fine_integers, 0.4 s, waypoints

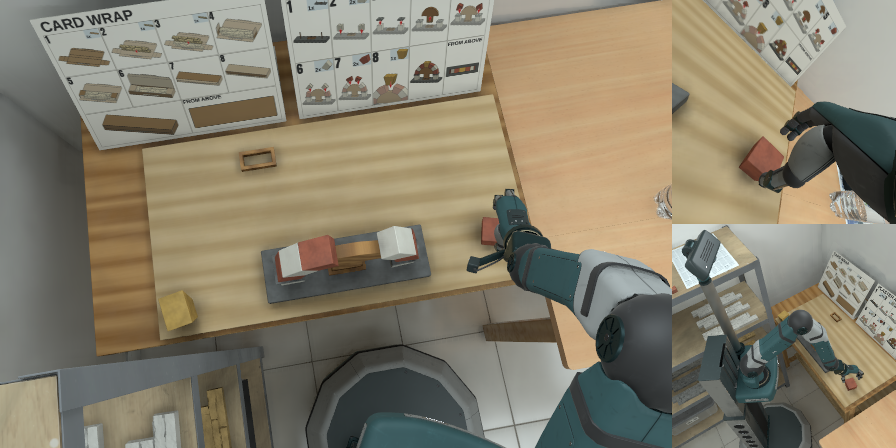R 537 62 94, 3 -12 -99, 96 27 0, 67, tips 15 6 125, 21 87 126, 4 88 126. Base. Camera 216 297 1087, 21 7 -98, 35 -94 1
53690,6185,9417,18393,24241,-1120,6699,1536,572,12451,2093,8744,12565,369,8799,12551,0,0,0

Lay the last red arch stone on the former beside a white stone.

54031,5548,8363,18455,24101,-1053,6676,1560,562,12449,2090,8762,12564,372,8817,12553,-18,1,1
